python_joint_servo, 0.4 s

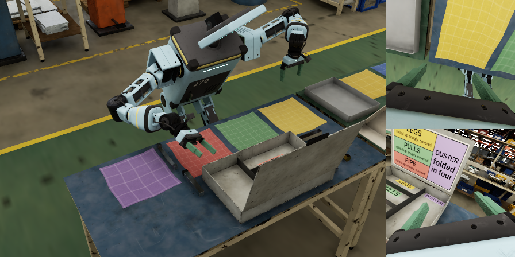R joints 95 69 -55 100 59 -29 -7, 684 -384 229, 93 27 -25, 37 -79 50, 110. L joints 38 106 8 133 112 -89 43, 335 379 174, 0 0 -100, 0 -100 0, 110. Torso joints 342. Base. Camera 1701 -1045 1272, -68 41 -61, 51 86 -1
right.servo_j([1.653, 1.204, -0.953, 1.753, 1.024, -0.501, -0.119])
right.gripper.move(0.110)
left.servo_j([0.670, 1.859, 0.137, 2.329, 1.955, -1.558, 0.758])
left.gripper.move(0.110)
torso.move(0.342)
base.move(0.000, 0.000, 0.000)

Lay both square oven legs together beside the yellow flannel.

right.servo_j([1.857, 1.087, -1.151, 1.609, 1.275, -0.914, 0.118])
left.servo_j([0.673, 1.858, 0.137, 2.328, 1.956, -1.559, 0.758])
